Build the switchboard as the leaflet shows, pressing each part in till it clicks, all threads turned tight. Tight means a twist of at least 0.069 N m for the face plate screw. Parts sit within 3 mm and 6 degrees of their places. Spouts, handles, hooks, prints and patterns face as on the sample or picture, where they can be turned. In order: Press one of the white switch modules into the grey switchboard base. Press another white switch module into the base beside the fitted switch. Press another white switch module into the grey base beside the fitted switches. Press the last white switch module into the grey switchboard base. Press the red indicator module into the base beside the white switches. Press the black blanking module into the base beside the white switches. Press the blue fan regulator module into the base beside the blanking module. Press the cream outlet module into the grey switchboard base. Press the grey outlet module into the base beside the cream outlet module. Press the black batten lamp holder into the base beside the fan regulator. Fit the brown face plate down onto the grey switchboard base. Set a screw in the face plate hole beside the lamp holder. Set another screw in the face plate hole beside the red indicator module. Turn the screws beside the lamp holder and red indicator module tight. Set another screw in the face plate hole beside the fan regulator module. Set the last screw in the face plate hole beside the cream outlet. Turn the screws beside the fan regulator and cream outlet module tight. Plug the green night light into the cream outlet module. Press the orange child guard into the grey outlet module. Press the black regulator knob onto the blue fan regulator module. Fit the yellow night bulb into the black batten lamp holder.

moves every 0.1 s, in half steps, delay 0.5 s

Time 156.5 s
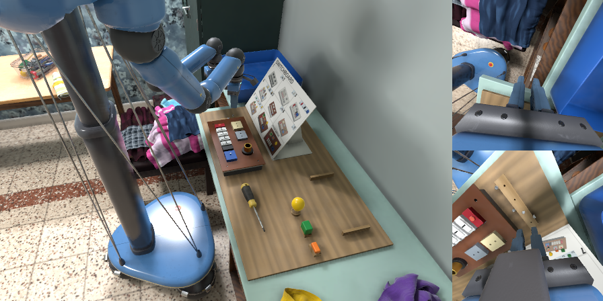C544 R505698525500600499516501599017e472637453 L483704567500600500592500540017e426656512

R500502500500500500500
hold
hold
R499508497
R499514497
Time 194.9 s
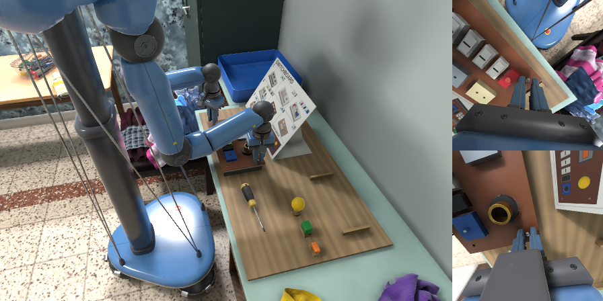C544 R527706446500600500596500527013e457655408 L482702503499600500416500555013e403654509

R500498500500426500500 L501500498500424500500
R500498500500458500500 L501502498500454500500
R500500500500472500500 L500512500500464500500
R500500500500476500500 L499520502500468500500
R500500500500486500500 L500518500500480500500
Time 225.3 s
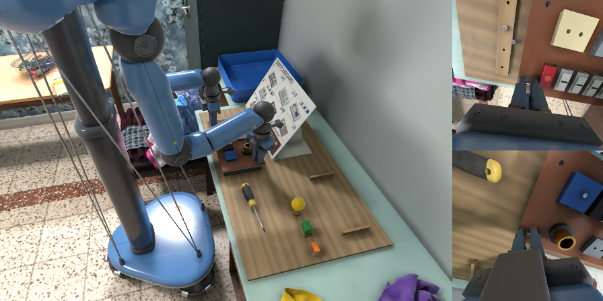C544 R527706445500600500428500569013e457655408 L482706503500600500526500404012e402654509

L498498499499398502500
L500500500500392500500
L500500500500392500500
L500500500500392500500
L500500500500392500500
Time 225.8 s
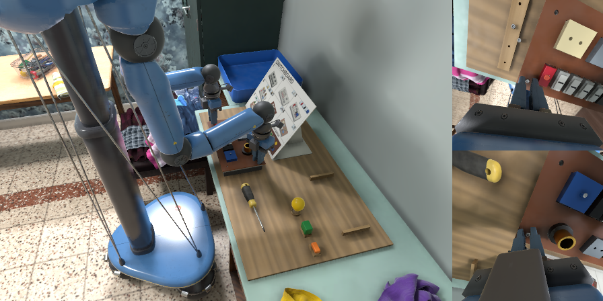C544 R527706445500600500428500569013e457655408 L482702503500600500546500411012e402654509

L500500500500392500500
L500500500500408500500
L500500500500436500500
L500506500500456500500
L500518500500462500500
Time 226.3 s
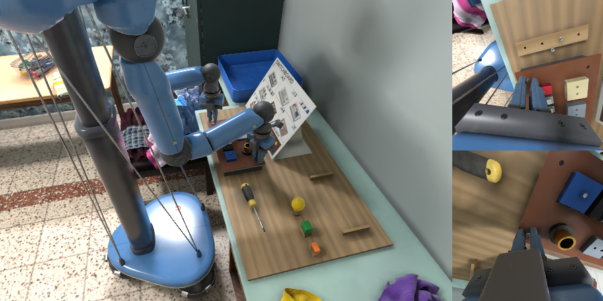C544 R527706445500600500428500569013e457655408 L482702503500600500600500492012e403654509

L498520499500472500500
L498514499500486500500
L500506500
hold
hold
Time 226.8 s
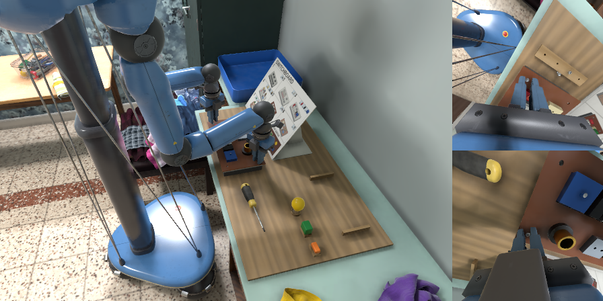C544 R527706445500600500428500569013e457655408 L482703503500600500578500562012e403654509

L500500500500500500495
hold
L500500500500500500495
L500500500500502500497
hold
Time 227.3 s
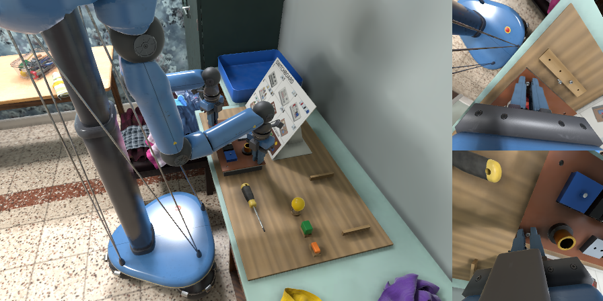C544 R527706445500600500428500569013e457655408 L482706503500600500569500572012e402654509

L500500500500500500497
hold
hold
L500500500500508500500
L500500500500546500500
L500500500500588500500
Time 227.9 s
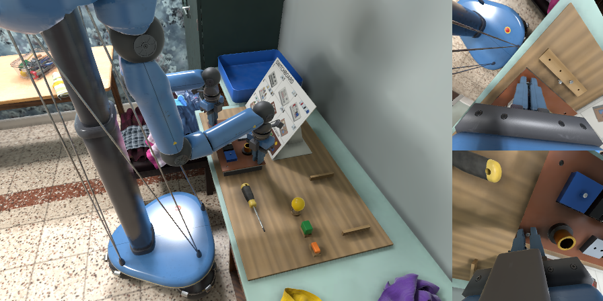C544 R527706445500600500428500569013e457655408 L482706503500600500570500572008e402654509

L500500500500606500500
L500500500500608500500
L500500500500608500500
L500500500500610500500
L500500500500610500500
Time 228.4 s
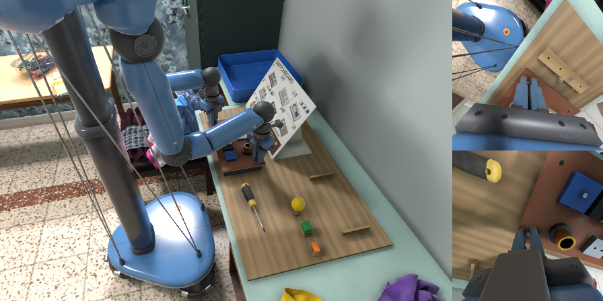C544 R527706445500600500428500569013e457655408 L482706503500600500580500561008e402654509

L500500500500610500500
L500500500500608500500
L500500500500598500500
L500500500500562500500
hold
